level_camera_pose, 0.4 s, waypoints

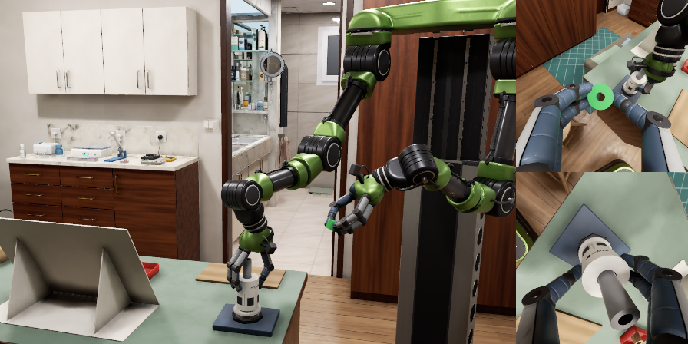R -23 495 1117, -18 98 -12, -81 -22 -55, 50, tips 0 -34 145, 12 33 146, -12 33 146. L 182 318 1053, -71 62 -35, -44 0 90, 24, tips 0 20 144, 12 -20 146, -12 -20 146. Base. Camera 1399, 0 18 98, 100 -1 0
R494624529482598488419478445050t500500500i500500500m500500500 L545580513429562465456500590024t500500500i500500500m500500500 B500500500

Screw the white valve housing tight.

R494624528481598510414479547035t500530490i500476494m500475494 L545580513429562465456500590009t500475489i500523491m500525489
